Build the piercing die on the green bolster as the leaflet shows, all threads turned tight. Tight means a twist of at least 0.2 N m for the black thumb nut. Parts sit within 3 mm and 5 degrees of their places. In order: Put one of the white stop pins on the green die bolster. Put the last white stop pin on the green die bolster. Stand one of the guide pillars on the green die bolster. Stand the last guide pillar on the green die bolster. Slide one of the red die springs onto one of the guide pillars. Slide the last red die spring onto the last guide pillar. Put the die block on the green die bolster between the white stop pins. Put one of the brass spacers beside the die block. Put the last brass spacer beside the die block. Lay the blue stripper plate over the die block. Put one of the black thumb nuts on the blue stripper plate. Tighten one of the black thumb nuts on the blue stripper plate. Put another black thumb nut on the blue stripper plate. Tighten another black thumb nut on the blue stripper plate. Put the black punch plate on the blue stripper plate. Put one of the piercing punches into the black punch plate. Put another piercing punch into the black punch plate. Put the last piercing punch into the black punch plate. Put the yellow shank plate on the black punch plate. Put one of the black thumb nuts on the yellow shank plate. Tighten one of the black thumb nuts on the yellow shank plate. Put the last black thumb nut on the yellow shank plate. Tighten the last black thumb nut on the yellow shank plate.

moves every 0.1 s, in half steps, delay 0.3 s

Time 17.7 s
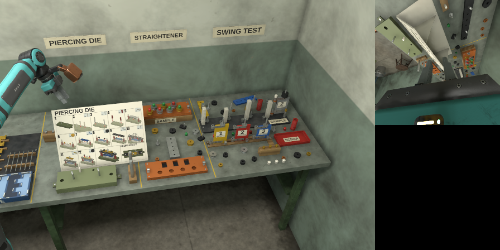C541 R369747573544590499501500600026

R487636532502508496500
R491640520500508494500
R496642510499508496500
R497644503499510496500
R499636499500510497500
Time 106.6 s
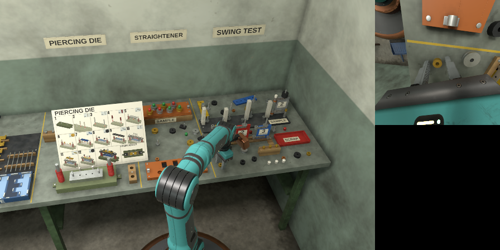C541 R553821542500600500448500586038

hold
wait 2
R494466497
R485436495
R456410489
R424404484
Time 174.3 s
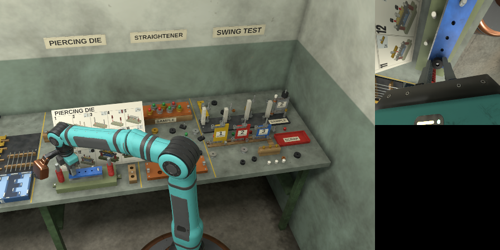C541 R380803511501600500563499422025

R501498499503648500500
R501498499501648499500
R501498499501648499500
R503498500501648499500
R503498500501648499500
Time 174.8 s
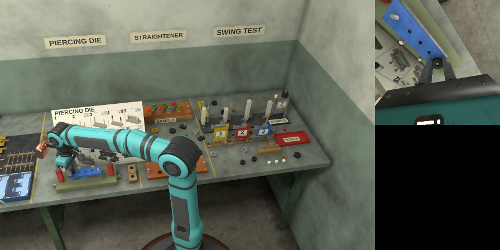C541 R380803511500600499464499407025

R503498500501648499500
R503498500501648499500
R503498500501648499500
R503498500500648497500
R503498500500648497500
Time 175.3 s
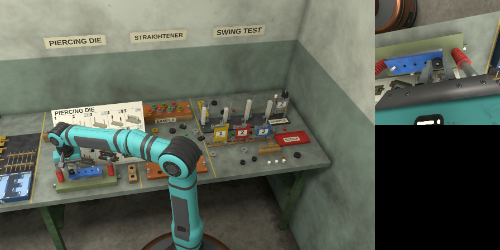C541 R380803511500600499401499484025

R503498500500648497500
R503498500500648497500
R503498500500648497500
R503498500499642499500
R504498499499602499500
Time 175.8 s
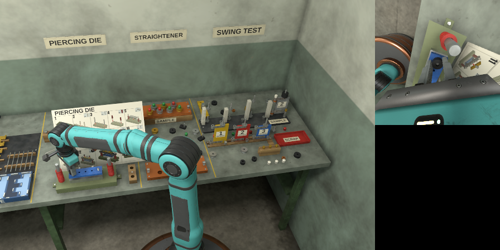C541 R380803511499600500437500578025

R504498499500558500500
hold
hold
hold
hold
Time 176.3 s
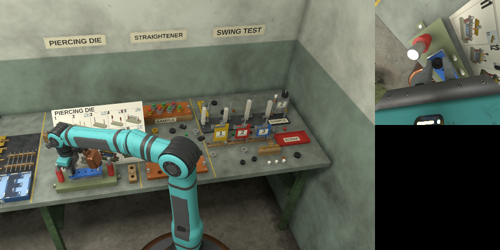C541 R380803511500600500516500599025

hold
R501498499500500500500
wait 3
R504498499500456500510
R504498499500414500509
R504496499500378500500
R501496499500362500500
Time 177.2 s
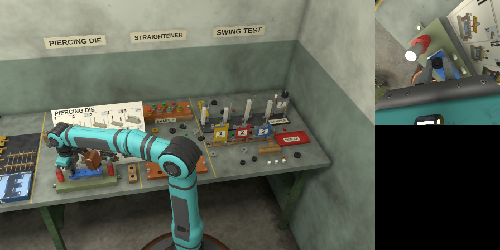C541 R380803511500600500520500598025

R501496499500356500500
R501498499500352500500
R501498499500352500500
R501498499501352501500
R501496499501352501500
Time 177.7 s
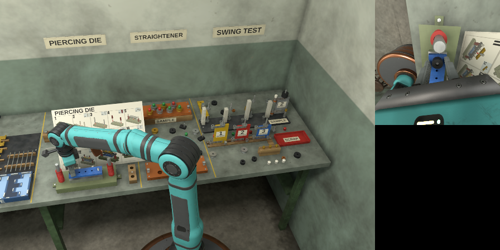C541 R380803511500600499446501584034

R503496497500352503500
R503496497499352501500
R501498499499352501500
R501498499500352500500
R501498499501352501500
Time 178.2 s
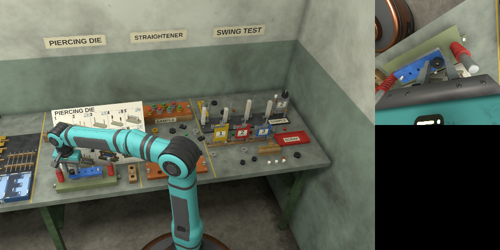C541 R380803511500600500400500495034

R501496499500352503500
R504496499499352501500
R503498500499352501500
R503498500500352500500
R501498499500352500500
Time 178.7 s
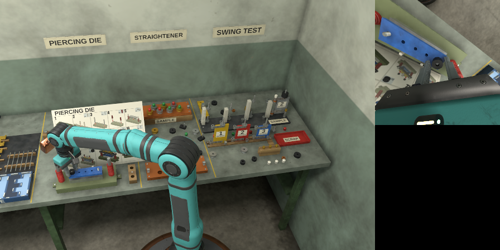C541 R380803511500600500454500411034

R501496499500352500500
R501496499500352500500
R501498499499352501500
R501498499499352499500
R503498497499352499500
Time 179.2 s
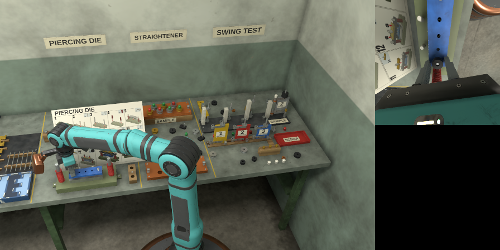C541 R380803511500600500554500416034

R501498499500352500500
R501498499500358500500
R501496499500428500500
R501496499500518500477
R501498499500594500500
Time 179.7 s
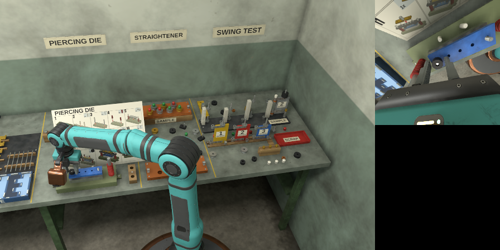C541 R380803511500600500600500504034

R503498497500630500500
R503498497500644500500
R503498497500648500500
R503498497500648500500
R501498499500648500500
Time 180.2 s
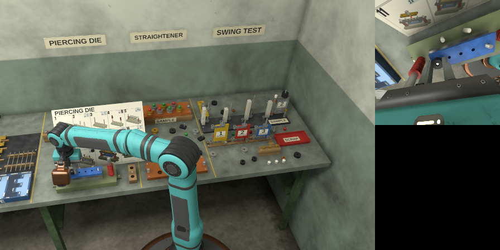C541 R380803511500600500600500498024

R501498499500648500500
R501498499500648500500
R501498499500648500500
R501498499500648500500
R501498499500648500500
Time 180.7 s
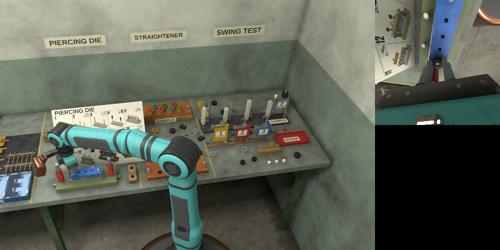C541 R380803511500600500549500413023

R501498499500648500500
R501498499501648499500
R501498499501648499500
R501498499501648499500
R503498500501648499500
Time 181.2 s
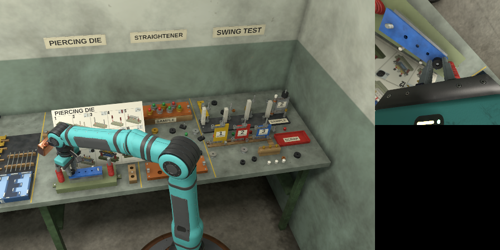C541 R380803511500600500449500414023

R503498500501648499500
R503498500501648499500
R503498500501648499500
R503498500500648497500
R503498500499648499500
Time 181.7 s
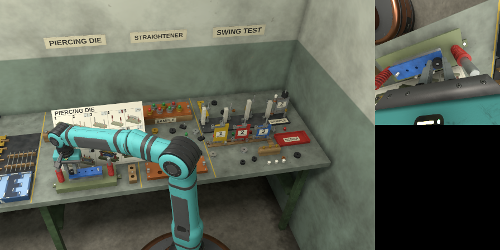C541 R380803511500600500400500501023

R503498500499648499500
R503498500499648499500
R503498500499646499500
R504498499499612499500
hold
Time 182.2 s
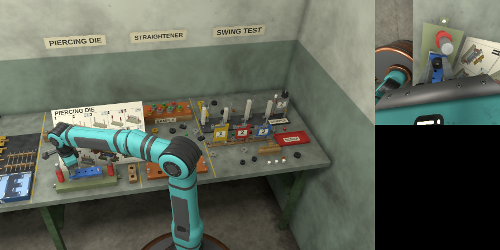C541 R380803511500600500451500587023

hold
hold
hold
hold
R501498499500500500500
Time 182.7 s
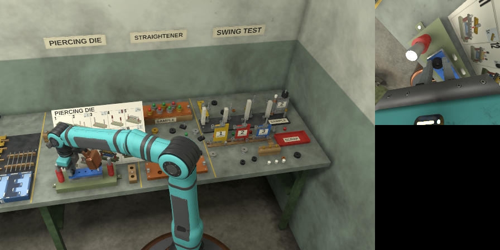C541 R380803511500600500518500598023

hold
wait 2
R504498499500454500511
R504498499500406500500
R504498499500370500500
R501498499500358500500
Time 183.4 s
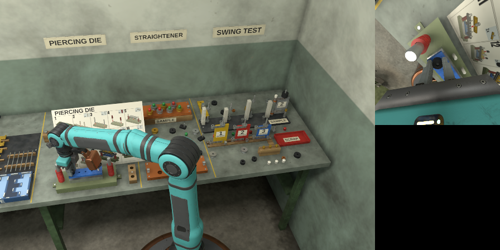C541 R380803511500600500518500598023

R501498499500354500500
R501496499500352500500
R501496499500352500500
R501496499501352501500
R501498499500352503500
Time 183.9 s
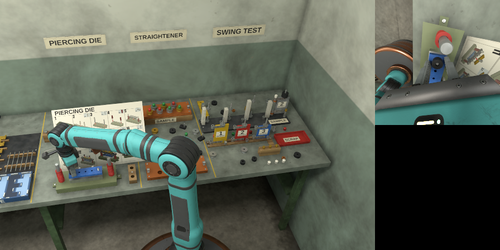C541 R380804511500600499434501575034

R503498497500352503500
R503498497499352501500
R503496497500352500500
R501496499500352500500
R503496500500352503500
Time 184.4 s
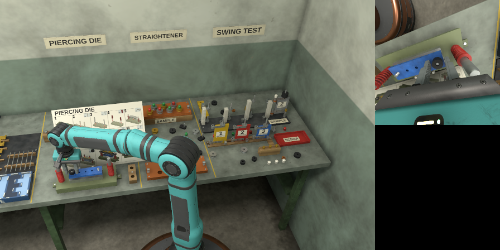C541 R380803511500600500402500481034

R503498500499352501500
R503498500499352501500
R501498499499352501500
R501498499499352501500
R501496499499352501500
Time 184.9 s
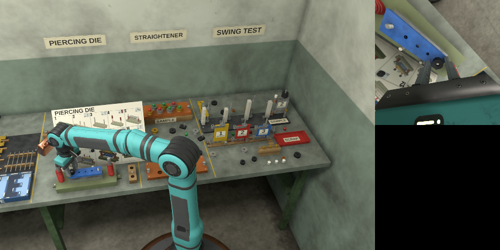C541 R380803511501600500467500405034

R501496499500352500500
R501496499500352500500
R501498499500352500500
R501498499499352501500
R501498499499352501500
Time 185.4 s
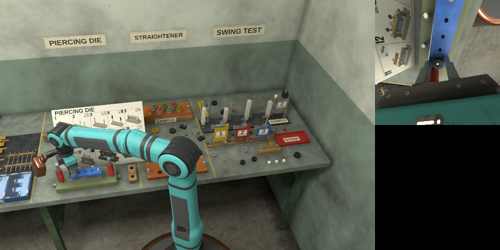C541 R380803511500600500566500424034

R503498497500352500500
R503498497500368500500
R503498497500444500500
R501498499499534499477
R503498500501604499500
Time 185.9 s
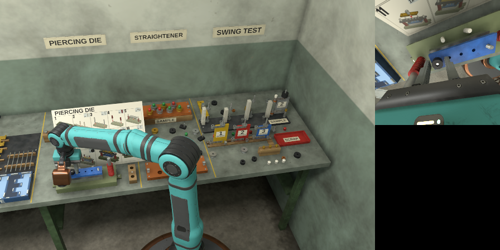C541 R380803511500600500598500519034

R503496500501636499500
R503496500500646500500
R503496500500648500500
R503496500500648500500
R503496500501648499500
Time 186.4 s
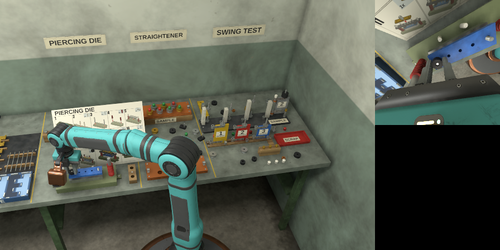C541 R380803511500600500599500484025

R503498500501648499500
R503498500501650499500
R503498500501650499500
R503498500503650500500
R504498499503648500500
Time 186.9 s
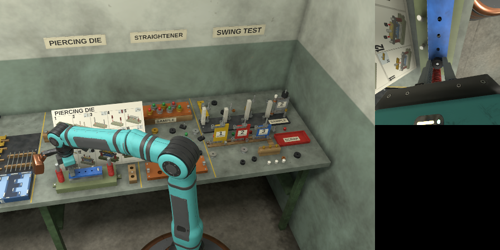C541 R380804511500600499536499407025

R504498499501648499500
R504498499501648499500
R504498499501648499500
R504498499501648499500
R504498499501648499500
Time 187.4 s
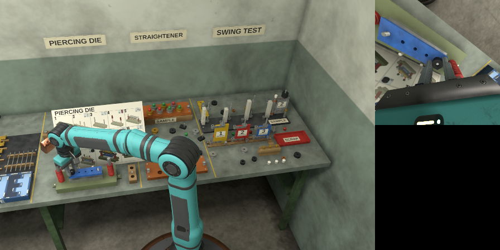C541 R380804511500600499437499422025

R504498499501648499500
R503498497500648497500
R503498497500648497500
R501498499500648497500
R501498499500648497500
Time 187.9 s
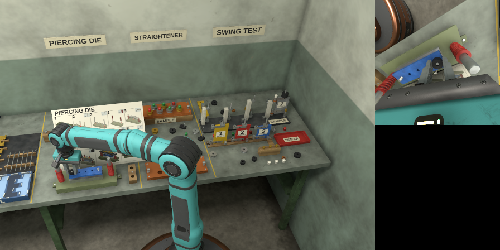C541 R380804511499600500401499516025

R501498499499648499500
R501498499500648500500
R501498499500642500500
R501498499500602500500
R501498499500558500500
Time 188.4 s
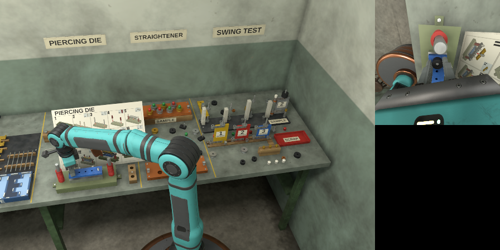C541 R380804511500600500464500593025

hold
hold
hold
hold
R501498499500500500510
